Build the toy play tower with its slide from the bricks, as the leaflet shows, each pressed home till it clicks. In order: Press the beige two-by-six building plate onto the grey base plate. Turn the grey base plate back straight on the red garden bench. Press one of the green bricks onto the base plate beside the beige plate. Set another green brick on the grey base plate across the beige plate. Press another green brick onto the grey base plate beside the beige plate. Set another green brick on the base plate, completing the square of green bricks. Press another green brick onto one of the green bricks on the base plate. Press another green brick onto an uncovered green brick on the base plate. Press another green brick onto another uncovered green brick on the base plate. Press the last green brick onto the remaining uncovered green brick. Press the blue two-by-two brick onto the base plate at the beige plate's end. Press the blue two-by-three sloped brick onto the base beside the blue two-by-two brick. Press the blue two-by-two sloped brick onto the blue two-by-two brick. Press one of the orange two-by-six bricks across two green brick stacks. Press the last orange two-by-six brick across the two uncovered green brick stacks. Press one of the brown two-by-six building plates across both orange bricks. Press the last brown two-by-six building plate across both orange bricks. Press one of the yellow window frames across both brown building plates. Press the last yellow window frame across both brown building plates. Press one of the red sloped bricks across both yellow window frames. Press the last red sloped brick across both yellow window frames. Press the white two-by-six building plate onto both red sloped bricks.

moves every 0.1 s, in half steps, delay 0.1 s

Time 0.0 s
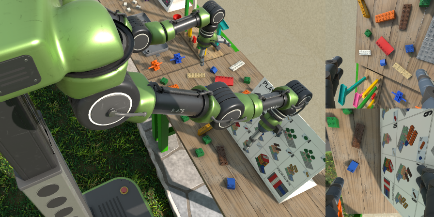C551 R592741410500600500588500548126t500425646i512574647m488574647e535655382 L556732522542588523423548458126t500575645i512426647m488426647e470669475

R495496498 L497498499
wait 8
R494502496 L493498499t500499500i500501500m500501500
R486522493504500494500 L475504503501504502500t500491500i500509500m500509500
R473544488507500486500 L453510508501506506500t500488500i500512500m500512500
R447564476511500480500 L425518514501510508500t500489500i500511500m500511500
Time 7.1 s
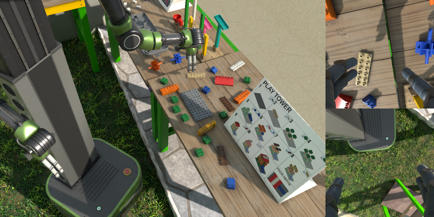C551 R378770401500600500583500445126t500425646i512574647m488574647e331672434 L535777551500600500488500599080t500549646i512452647m488452647e463690502

B495510477
B497506486
L498496496 B499503494
hold
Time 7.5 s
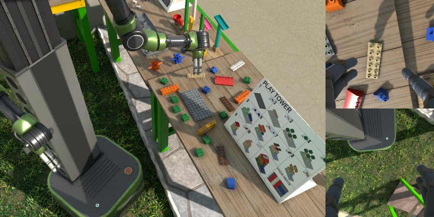C551 R376770406500600500581500441126t500425646i512574647m488574647e331672441 L540777547500600500493500600080t500549646i512452647m488452647e465690501

hold
hold
hold
hold
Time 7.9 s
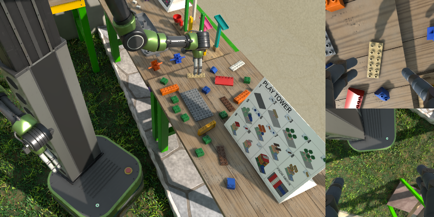C551 R376770405500600500581500441126t500425646i512574647m488574647e331672441 L540776547500600500493500600080t500549646i512452647m488452647e466690502

L503484492500502500500
L509474485
L509488485500504500500
L506512489
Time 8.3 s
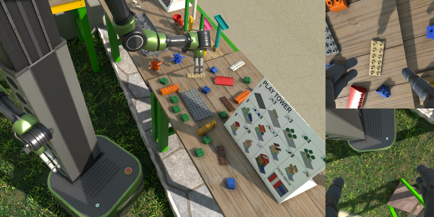C551 R376770405500600500581500441126t500425646i512574647m488574647e331672441 L541774545500600500494500600080t500549646i512452647m488452647e465690501

L502518495
hold
hold
hold
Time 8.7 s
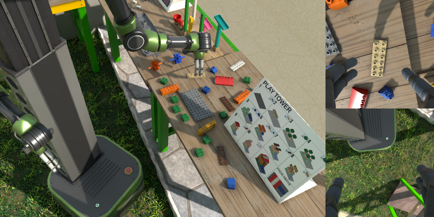C551 R376770405500600500581500441126t500425646i512574647m488574647e331672441 L542776545500600500495500600080t500549646i512452647m488452647e466690501

L497500499
L499504498t500497500i500504500m500504500
L500532496502502499500t500489490i500512490m500512490
L501558493t500489489i500512489m500512489
L499568494t500487486i500512486m500512486
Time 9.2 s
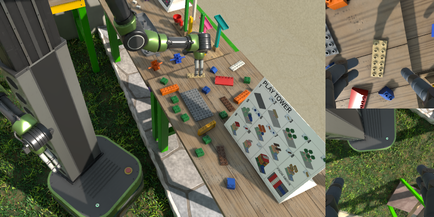C551 R376770405500600500581500441126t500425646i512574647m488574647e331672441 L542780545500600500496500600064t500542641i512461642m488461642e468690502

L500560496t500489491i500510491m500510491
L499540498t500489495i500510495m500510495
L499522498t500490498i500509498m500509498
L500508500t500489499i500513499m500513499
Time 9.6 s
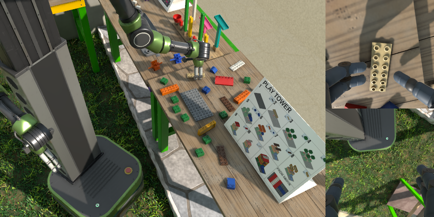C551 R376770405500600500581500441126t500425646i512574647m488574647e331672441 L542790544500600500496500600037t500528630i512473631m488473631e474688503

Lt500487500i500512500m500512500
Lt500493500i500506500m500506500
Lt500495497i500503498m500503498
Lt500487490i500509493m500509493
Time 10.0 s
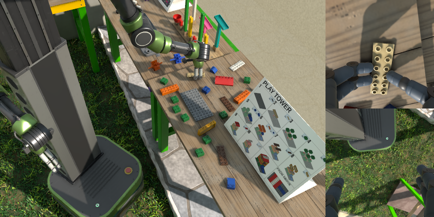C551 R376770405500600500581500441126t500425646i512574647m488574647e331672441 L542790544500600500496500600021t500519631i512481632m488482632e474688504

Lt500481485i500515491m500514491
hold
Lt500481487i500516492m500516492
hold
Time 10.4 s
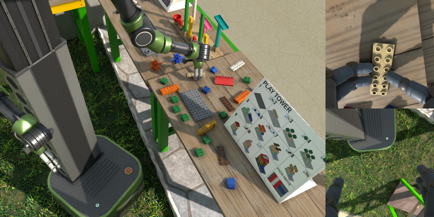C551 R376770405500600500581500441126t500425646i512574647m488574647e331672441 L542791544500600500496500600015t500515626i512482631m488484629e474688504

Lt500486492m500514493
hold
hold
L497498499
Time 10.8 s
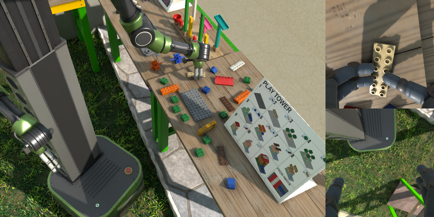C551 R376770405500600500581500441126t500425646i512574647m488574647e331672441 L542790544500600500496500600013t500513625i512483630m488483630e474688504

L497490499
L497480499
L499468498
L498454496500502500500
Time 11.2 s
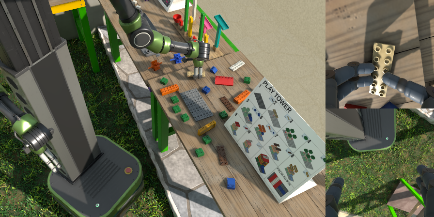C551 R376770405500600500581500441126t500425646i512574647m488574647e331672441 L542788544500600500496500600013t500513625i512483631m488483631e471689503

L499444487500508500500
L497440460500528500500
L498444427500548500500
L498462393500568500500
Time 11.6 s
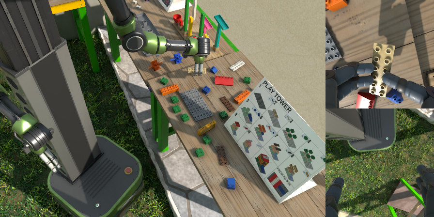C551 R376770405500600500581500441126t500425646i512574647m488574647e331672441 L542778538500600500511500599013t500513625i512483631m488483631e462691498

L499480371500580500500
L497494358500588500500
L498500356500590500500
L500504355499590498500
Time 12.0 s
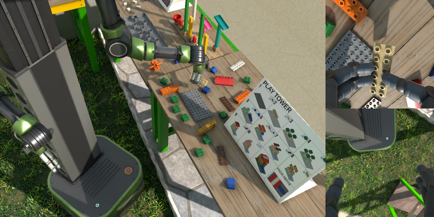C551 R376770405500600500581500441126t500425646i512574647m488574647e331672441 L541775514500600501559499580012t500512624i512483631m488483631e449693494

L500508359497586499500
L500522379497574499500
L499538406498560501500
L500546441498538501500
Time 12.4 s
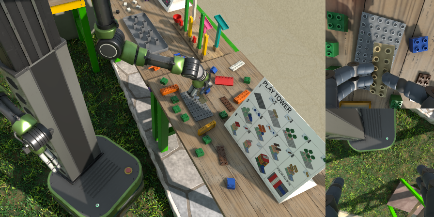C551 R376770405500600500581500441126t500425646i512574647m488574647e331672441 L541778491500600501590499544012t500512624i512483631m488483631e445693493

L499544470
L500528489
hold
L500502500499500498500
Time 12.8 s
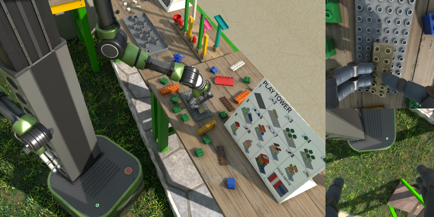C551 R376770405500600500581500441126t500425646i512574647m488574647e331672441 L541784487500600501593500537012t500512624i512483631m488483631e447693493

L498500501
hold
L500500500499500503500
L502500499496498511500
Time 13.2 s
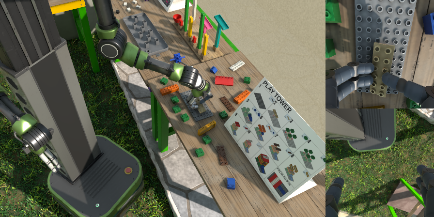C551 R376770405500600500581500441126t500425646i512574647m488574647e331672441 L541784488500600501593500537012t500512624i512483631m488483631e447693493

L503500497489496520500
L503500497488496527500
L505498496486496528500
L503498497485498531500
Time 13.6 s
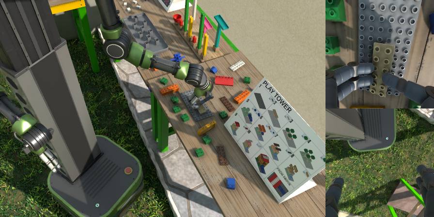C551 R376770405500600500581500441126t500425646i512574647m488574647e331672441 L541785487486599494591516538012t500512624i512483631m488483631e454693492

L503498497486498528500
L501498497491498519500
hold
hold
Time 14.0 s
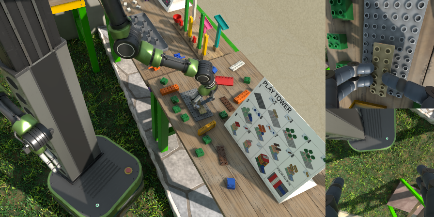C551 R376770405500600500581500441126t500425646i512574647m488574647e331672441 L541785486473595488588530538012t500512624i512483631m488483632e462691492

hold
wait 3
L499498498
hold
hold
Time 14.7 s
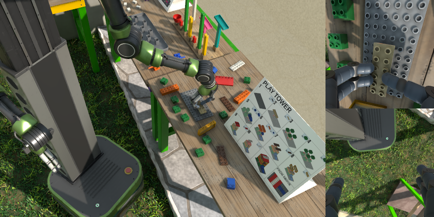C551 R376770405500600500581500441126t500425646i512574647m488574647e331672441 L541784486473595488588530538012t500512624i512483631m488483632e462691492

L498498501
hold
L498500501498500501500
L498508501
L500516500496500502500
L500518500
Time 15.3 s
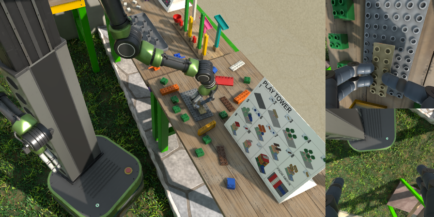C551 R376770405500600500581500441126t500425646i512574647m488574647e331672441 L541785486472595487587531538012t500512624i512483631m488483632e463691492

L500514500
L498510501
L498508501
L498506501
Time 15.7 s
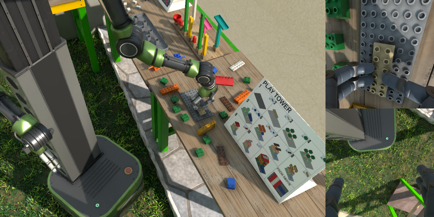C551 R376770405500600500581500441126t500425646i512574647m488574647e331672441 L541788486472595486587532537012t500512624i512483631m488483632e464691492

L497506499
L497512499
L496520500
L493528499
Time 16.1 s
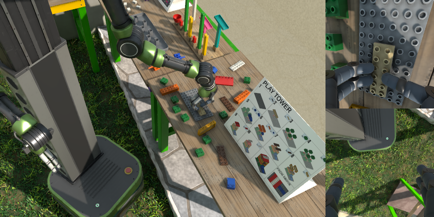C551 R376770405500600500581500441126t500425646i512574647m488574647e331672441 L541789486472595486587531537012t500511623i512482631m488482631e465691492

L491534500
L489540500t500491497i500516492
L488544499
L487544499
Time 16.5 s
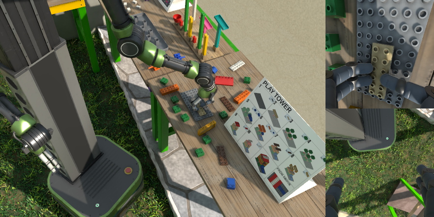C551 R375771405500600500581500441126t500425646i512574647m488574647e331672441 L541790486473595486588530537012t500509621i512480629m488481630e467690492

L487540499
L488530499
L490518498
L492512497
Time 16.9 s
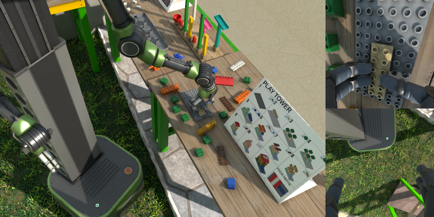C551 R375771405500600500581500441126t500425646i512574647m488574647e331672441 L542790486473595486588531537012t500509620i512480629m488480630e467690492

L493506499
hold
hold
hold
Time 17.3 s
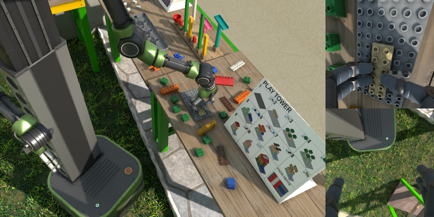C551 R376770405500600500581500441126t500425646i512574647m488574647e331672441 L541790486472595486587531537011t500510622i512481630m488481631e466691492

L495506498i500516492m500516491
L495504498t500496499i500512494m500512493
L497498499t500505504i500503498m500503497
L497490499t500512507i500497500m500497499
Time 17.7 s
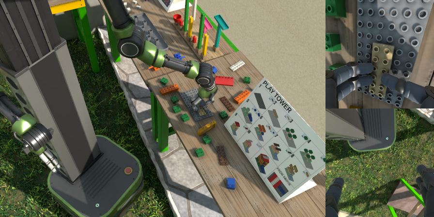C551 R376770405500600500581500441126t500425646i512574647m488574647e331672441 L541789486472595486587531537011t500510623i512482631m488482632e465691492

L498478501t500514507i500496500m500496499
L500466500t500514506m500495500
L500460500t500511504m500497500
L500458500m500499500
